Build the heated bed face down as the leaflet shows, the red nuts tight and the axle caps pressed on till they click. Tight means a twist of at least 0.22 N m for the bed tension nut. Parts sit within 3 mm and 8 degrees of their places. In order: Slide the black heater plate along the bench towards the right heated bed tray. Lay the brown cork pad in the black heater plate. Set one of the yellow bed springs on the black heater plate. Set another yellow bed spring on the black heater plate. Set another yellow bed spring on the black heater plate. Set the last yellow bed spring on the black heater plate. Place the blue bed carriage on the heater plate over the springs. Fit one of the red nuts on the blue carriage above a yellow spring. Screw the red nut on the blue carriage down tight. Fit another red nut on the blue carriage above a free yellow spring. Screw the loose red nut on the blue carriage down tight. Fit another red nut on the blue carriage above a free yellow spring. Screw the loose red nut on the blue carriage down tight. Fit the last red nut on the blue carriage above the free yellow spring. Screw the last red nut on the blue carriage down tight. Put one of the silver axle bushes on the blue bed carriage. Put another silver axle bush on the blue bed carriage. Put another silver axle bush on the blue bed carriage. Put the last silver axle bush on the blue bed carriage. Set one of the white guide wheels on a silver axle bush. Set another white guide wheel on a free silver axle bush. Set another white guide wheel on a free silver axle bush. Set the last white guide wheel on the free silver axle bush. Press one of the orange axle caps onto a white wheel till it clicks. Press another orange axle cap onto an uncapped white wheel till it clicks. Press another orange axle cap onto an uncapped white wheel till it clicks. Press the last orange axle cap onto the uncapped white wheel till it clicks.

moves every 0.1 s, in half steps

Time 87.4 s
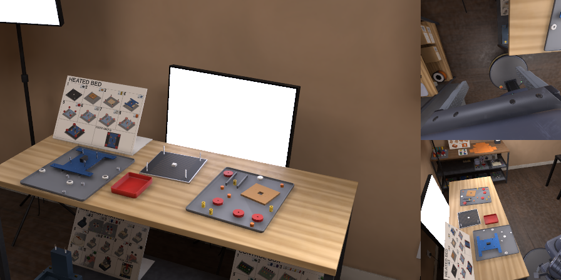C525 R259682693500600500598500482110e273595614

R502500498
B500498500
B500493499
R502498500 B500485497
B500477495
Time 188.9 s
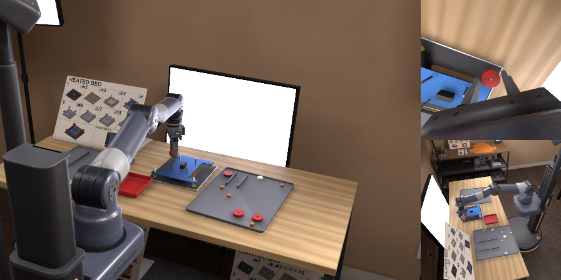C525 R472737723500600500465500594048e448665643

R500498498500392500500
R500498498500398500460
R500498498500430500460
R500498498502470500460
R500498498502492500490
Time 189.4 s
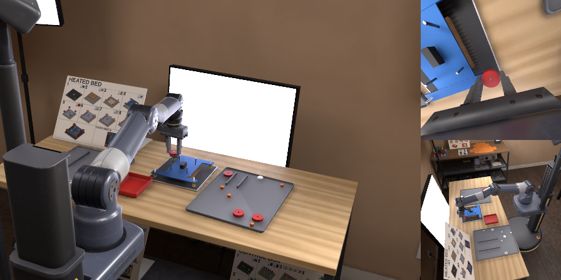C525 R472737723501600500411501546039e448665643

R500498498500498502490
R500498498500500502490
hold
hold
hold
R500498498502544500500
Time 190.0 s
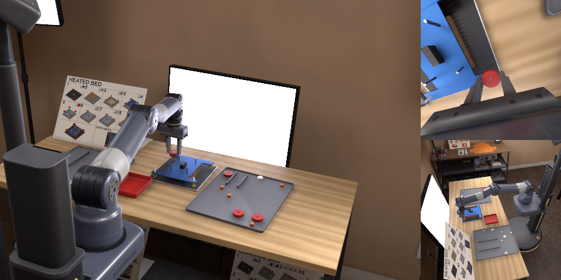C525 R472737723500600499411501545039e448665643

R500498498502588500500
R500498498500604500500
R500498498500602500500
R500498498500602500500
R500498498500602500500
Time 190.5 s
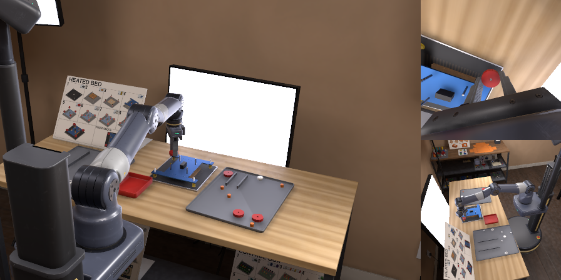C525 R472737723500600500472500596039e448665643

R500498498500604500500
R500498498500604500500
R500498498500604500500
R500498498500604500500
R500498498500604500500
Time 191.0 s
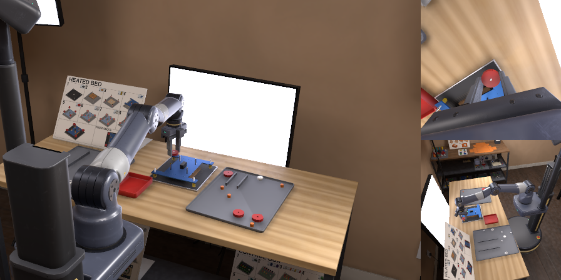C525 R472737723500600500564500577039e448665643

R500498498500604500500
R500498498500604500500
R500498498500604500500
R500498500500604500500
R500498500500604500500
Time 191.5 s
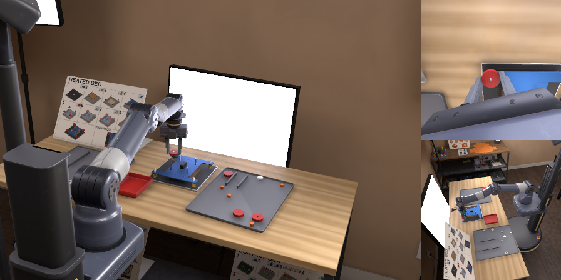C525 R472737723500600500598500480039e448664643

R500498500500604500500
R500498498500606500500
R500498498500604498500
R500498498500604498500
R500498498500604500500
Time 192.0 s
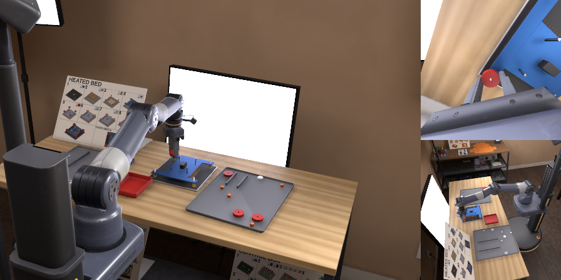C525 R472737723500600501546500411039e448663643

R500498498498602500500
R502498498498604500500
R500498498500604500500
R500498498500606500500
R500498498498604500500
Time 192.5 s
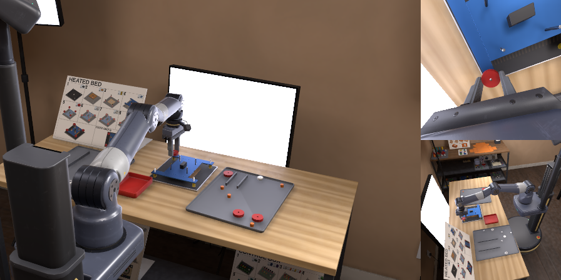C525 R472737723500600500444500417039e448664643

R500498498498602500500
R500498498500604500500
R500498498500604500500
R500498498500596500500
R500498498500560500500
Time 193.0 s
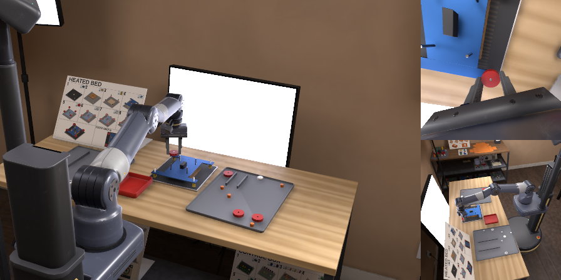C525 R472737723500600500400500497039e448665643

R500498498500524500500
hold
hold
R500498498500490500515
R500498498500474500509
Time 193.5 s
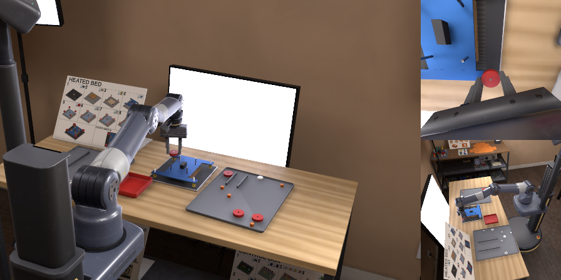C525 R472737723500600500400500506039e448665643

R500498498500440500500
R500500496500408500500
R500498496500394500500
R500498498500392500500
R500498498500390502500
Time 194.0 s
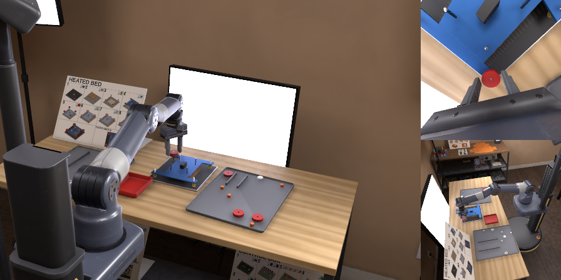C525 R472737723501600500427500432048e448665643

R500498498500390502500
R500498498500392500500
R500498498502390500500
R500498496500390500500
R502498496500390500500
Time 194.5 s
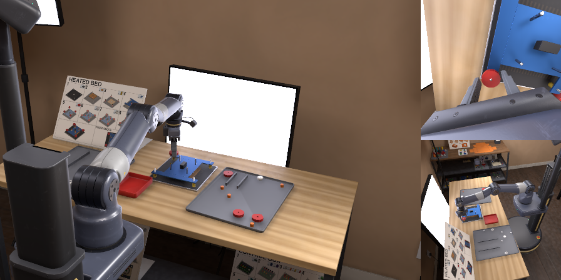C525 R472737723500600500521500402048e448664643

R500498498500392500500
R500498498500392500500
R500498498500390500500
R500498498500390502500
R500498498500392502500
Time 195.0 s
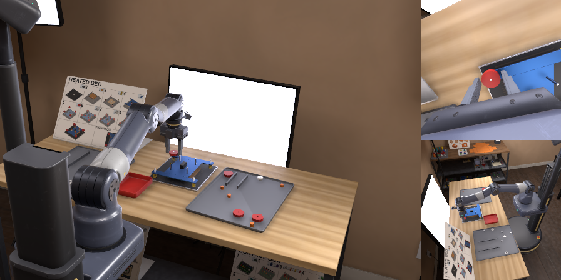C525 R472737723500600500591500458048e448664643

R500498498500392500500
R500498498500390500500
R500498498500390500500
R500500496500392500500
R500498496502392500500
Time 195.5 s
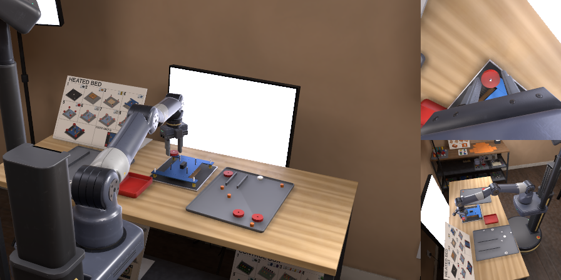C525 R472737723500600500577500564048e448665643

R500498498500390500500
R500498498500390500500
R500498498500392500500
R500496498500392500500
R500498498500390500500
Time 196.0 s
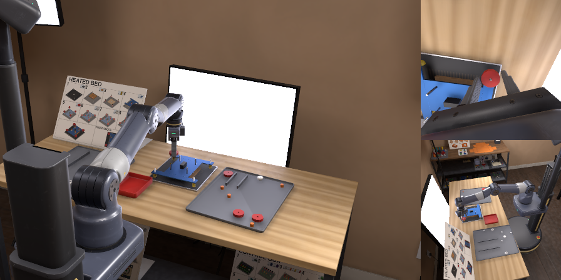C525 R472737723500600500485500599048e448665643

R500500498500390500500
R500498498500390502500
R500498498500398502460
R500498498502434500460
R500498496502470500460
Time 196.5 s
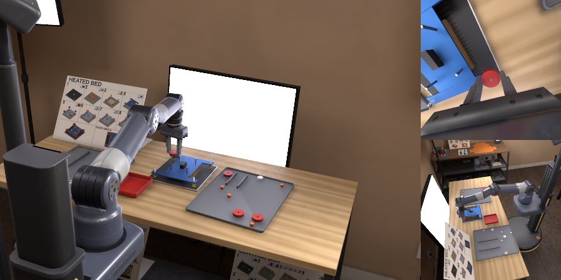C525 R472737723500600500413500549040e448665643

R500498498500490500490
R500498498500498500490
R500498498500500500490
hold
hold
hold
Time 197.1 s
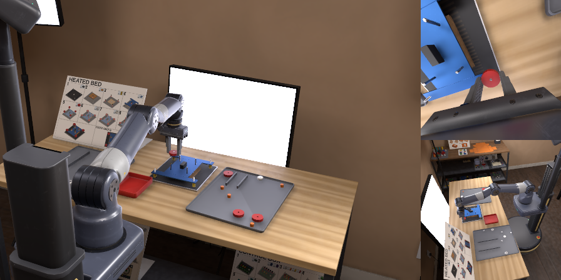C525 R472737723500600500411500545039e448665643

R500498498500544500500
R500498498500588500500
R500498498500604500500
R500498498500606500500
R500498498500604500500
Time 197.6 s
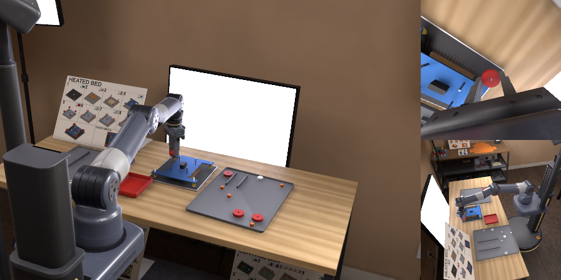C525 R472737723500600500462500593039e449665643

R500498498500604500500
R500498498500604500500
R500498498500604500500
R500498498500602500500
R500498498500604500500
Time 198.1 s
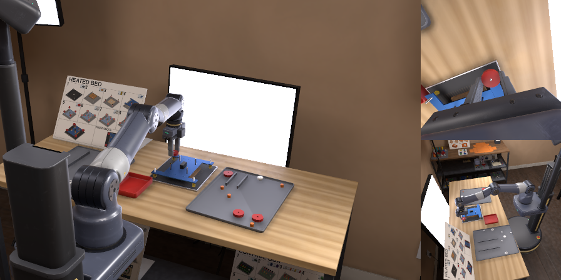C525 R472737723500600500556500583039e449664643

R500498500500604500500
R500498500500606500500
R500498500500604500500
R500498500500604500500
R500498500500604500500
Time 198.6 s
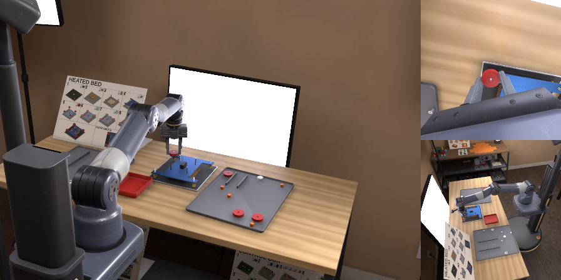C525 R472737723500600500600500499039e448664643

R500498500500602500500
R500498500500604500500
R500498500500604500500
R502498500500604498500
R502498500500604498500
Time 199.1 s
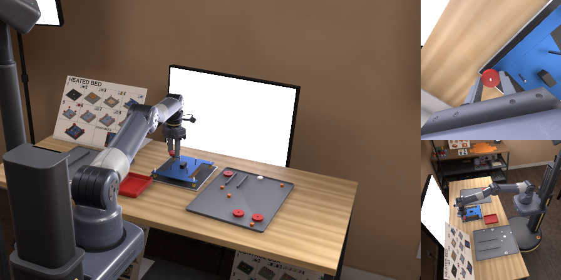C525 R472737723500600500555500416039e448665643

R502498498500604498500
R502498498500604498500
R502496498500602498500
R502496498498604498500
R502496498498604500500
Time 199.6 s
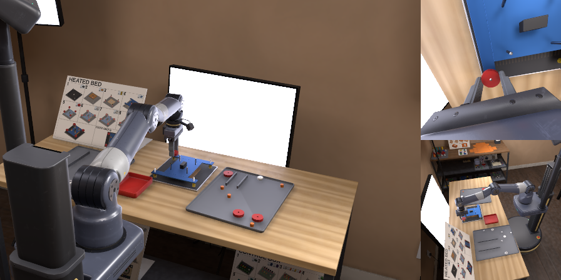C525 R472737723500600500462500408039e448664643

R502496498500606500500
R500496498500604500500
R500496498500604500500
R500496498500604500500
R500496498500596500500
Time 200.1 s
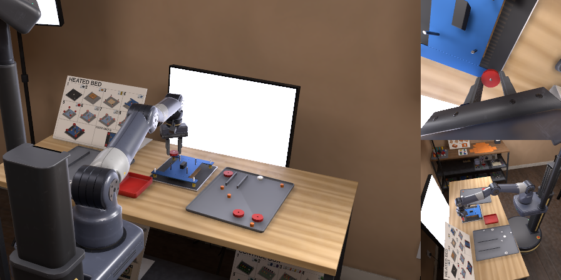C525 R472737723500600500402500481039e448665643

R500496498500562500500
hold
hold
hold
R500498498500492500515
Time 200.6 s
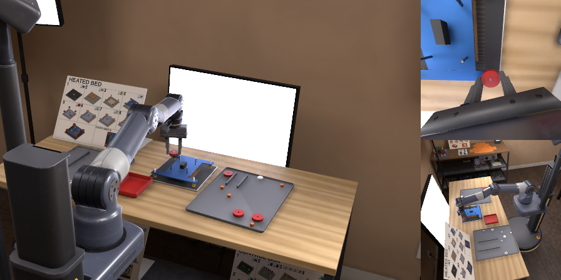C525 R472737723500600500400500508039e448665643

R500498496500476500509
R500500496500442500500
R500500496500408500500
R500498498500392500500
R500498498500390500500
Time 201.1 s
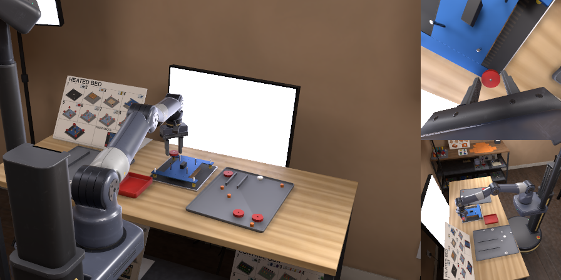C525 R472737723500600500415500448048e448664643

R500498498500392500500
R500498498500392500500
R500498498500392500500
R500498498500392500500
R500498498500392502500
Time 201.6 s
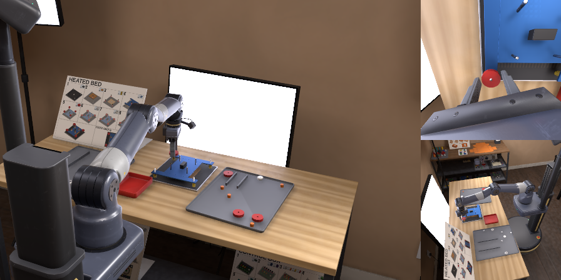C525 R472737723501600500490500400048e448664643

R500498496500392502500
R500500496500392500500
R500498498500390500500
R500498498500392500500
R500498496500392500500
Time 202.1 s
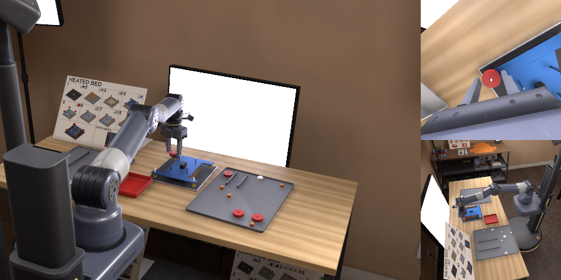C525 R472737723500600500586500448048e448665643

R500498496500390500500
R500498498500392500500
R500498498500392500500
R500498498500390500500
R500498498500392500500
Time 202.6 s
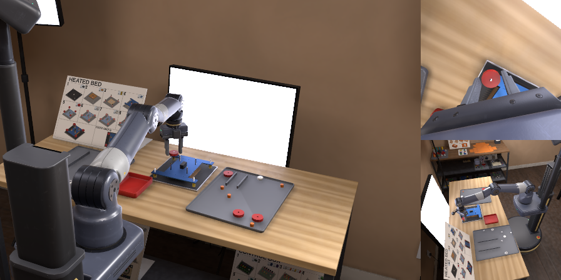C525 R472737723500600500588500547048e448665643

R500498498500392500500
R500498498500390502500
R500498498500390502500
R502500496500392500500
R500498498502390500500
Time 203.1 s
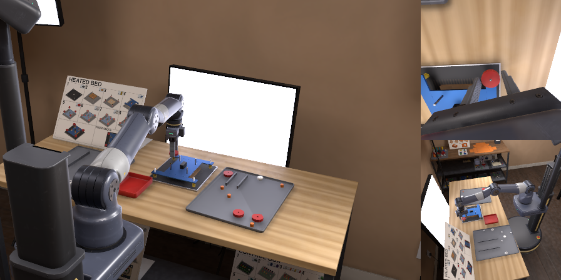C525 R472737723500600499515501599048e448665643

R500498498502390500500
R500498498500390500500
R500498498500392500500
R500498498500398500460
R500498498500434500460
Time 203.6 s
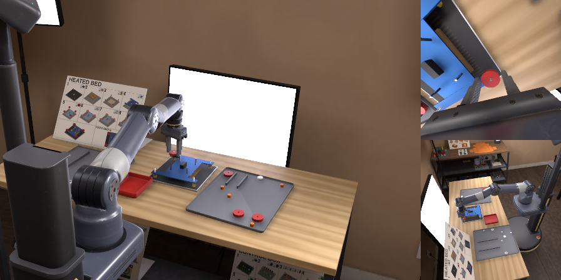C525 R472737723500600500424500564048e448665643

R500498498500470500460
R500498498502490500460
hold
hold
hold
hold
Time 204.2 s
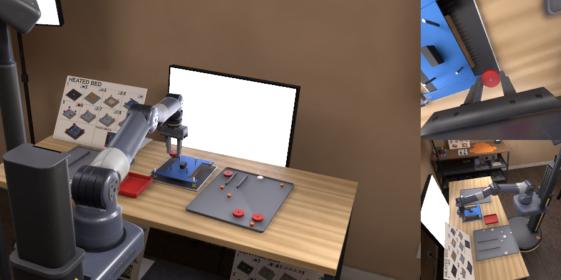C525 R472737723500600500411501546039e448665643

R500498498500546502500
R500498498500592502500
R500498498500606500500
R500498498500606500500
R500498498500608500500
